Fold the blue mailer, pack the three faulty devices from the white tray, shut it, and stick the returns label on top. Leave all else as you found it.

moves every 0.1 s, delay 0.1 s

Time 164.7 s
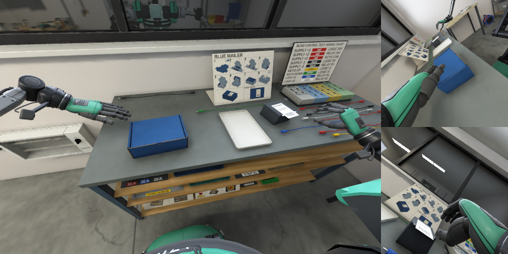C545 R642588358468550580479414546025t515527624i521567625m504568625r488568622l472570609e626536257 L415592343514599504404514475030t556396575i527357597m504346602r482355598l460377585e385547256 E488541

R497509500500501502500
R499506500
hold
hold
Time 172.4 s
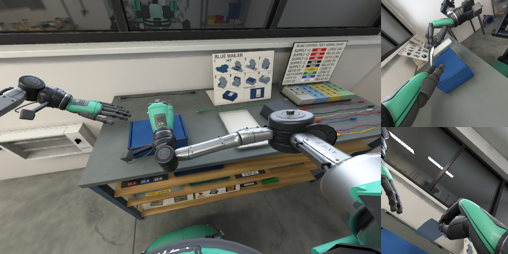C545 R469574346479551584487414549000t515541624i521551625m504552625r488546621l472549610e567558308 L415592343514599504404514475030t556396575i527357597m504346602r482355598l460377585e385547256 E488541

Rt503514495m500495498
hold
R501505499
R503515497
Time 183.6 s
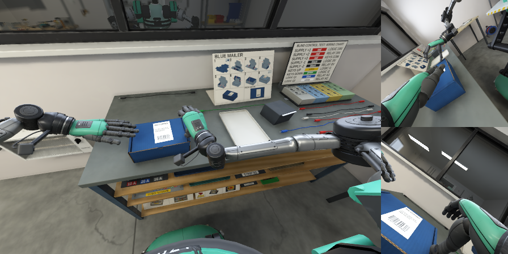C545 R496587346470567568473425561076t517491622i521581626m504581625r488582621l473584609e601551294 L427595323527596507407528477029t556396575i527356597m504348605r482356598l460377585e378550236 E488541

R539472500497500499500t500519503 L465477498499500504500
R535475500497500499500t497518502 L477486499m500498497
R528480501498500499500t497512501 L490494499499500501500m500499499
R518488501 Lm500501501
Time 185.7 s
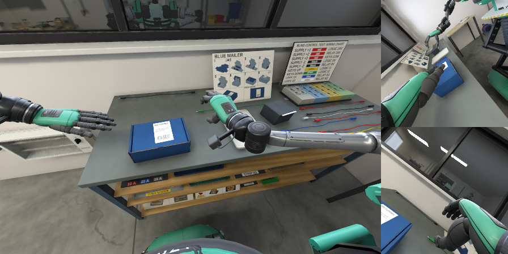C545 R517574347472571564472430565055t515512624i521581626m504581625r488582621l473584609e619539276 L412586322522597505405523477030t556396575i527356597m504346602r482356598l460377585e376545234 E488541

hold
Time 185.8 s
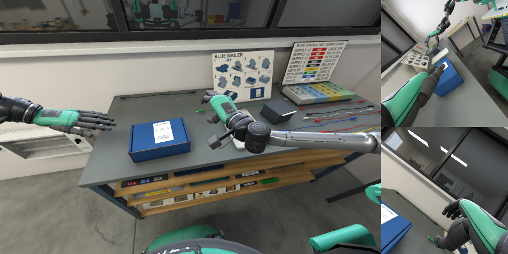C545 R517574347472571564472430565055t515512624i521581626m504581625r488582621l473584609e619539276 L412586322522597505405523477030t556396575i527356597m504346602r482356598l460377585e376545234 E488541

hold
hold
hold
hold
hold
hold
L500500500
done
